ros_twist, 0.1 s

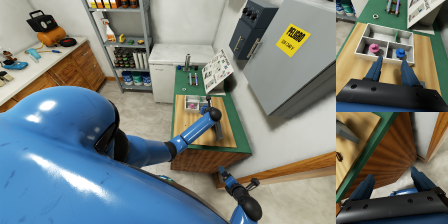R 375 -181 36, 58 21 -79, -12 -93 -34, 94. L 679 122 127, 65 37 -66, 50 -87 0, 48. Base. Camera 92 42 771, 50 35 -79, 57 -82 0

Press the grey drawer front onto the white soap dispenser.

right_twist: {linear: {x: 0.000, y: 0.000, z: 0.000}, angular: {x: 0.00, y: 0.00, z: 0.00}}
right_gripper: {position: 0.094}
left_twist: {linear: {x: -0.073, y: -0.219, z: 0.005}, angular: {x: 0.03, y: -0.05, z: 0.00}}
left_gripper: {position: 0.048}
cmd_vel: {linear: {x: 0.000, y: 0.000}, angular: {z: 0.00}}
